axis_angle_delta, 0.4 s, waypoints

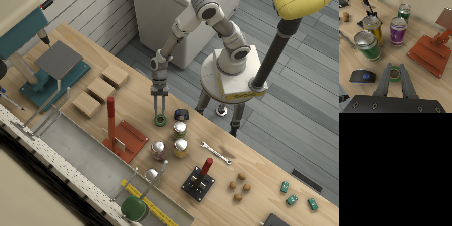R 415 231 92, 11 70 -71, 99 -15 0, 22. Camera 424 791 1357, -4 -40 -91, -99 13 -1

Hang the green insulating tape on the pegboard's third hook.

position: 0.0 0.0 0.0; gripper: 8.0
